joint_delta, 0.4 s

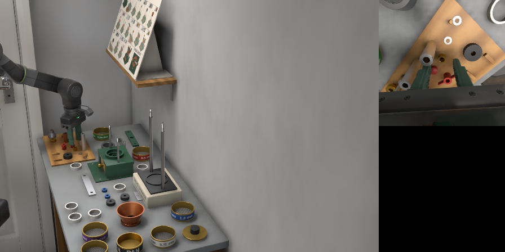R joints 31 30 87 0 63 70, 433 -298 59, 0 0 -100, -98 19 0, 39. Torso joints 273. Base. Camera -1303 -1129 989, 89 18 -42, 21 -98 2

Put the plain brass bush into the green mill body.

R499517516500468501491 B500500500
